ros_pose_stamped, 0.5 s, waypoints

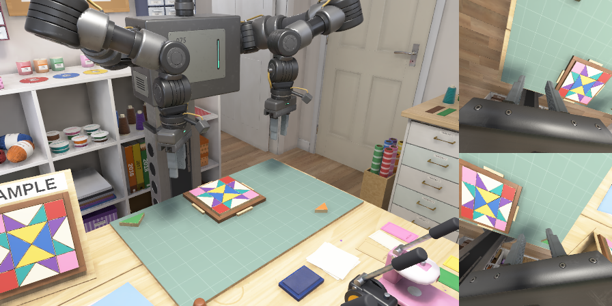R 422 -246 181, 0 0 -100, 64 -77 0, 42. L 394 139 181, 0 0 -100, 19 -98 0, 42. Base. Camera 1165 -604 604, -74 52 -42, 58 82 0
right_pose: {position: {x: 0.4221, y: -0.2460, z: 0.1810}, orientation: {x: 0.941, y: 0.339, z: 0.002, w: 0.001}}
right_gripper: {position: 0.0418}
left_pose: {position: {x: 0.3943, y: 0.1388, z: 0.1813}, orientation: {x: -0.995, y: -0.097, z: 0.000, w: 0.001}}
left_gripper: {position: 0.0417}
base: {forward: 0.0000, left: 0.0000, turn_left: 0.000}

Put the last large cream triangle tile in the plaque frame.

finished: true
